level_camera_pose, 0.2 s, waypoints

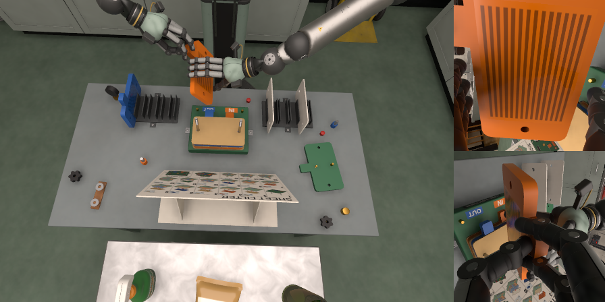R -113 610 581, 76 64 -12, 65 -76 0, 8, tips 0 -5 140, 23 -5 142, 0 21 148, -23 -8 143. L -56 684 529, -88 47 8, 47 87 13, 126, tips 0 76 145, 23 -74 147, 0 -74 147, -23 -74 147. Base. Camera 906, 2 93 37, 100 -3 0
R472653395576564488565424500008t500500500i500500500m500500500r500500500 L486671382412547508547587513126t500500500i500500500m500500500r500500500 B500500500

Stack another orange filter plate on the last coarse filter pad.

R472652395576564488564423500000t500519489i500506503m500462478r500502501 L486671382412547508547587513121t500493500i500507500m500507500r500507500
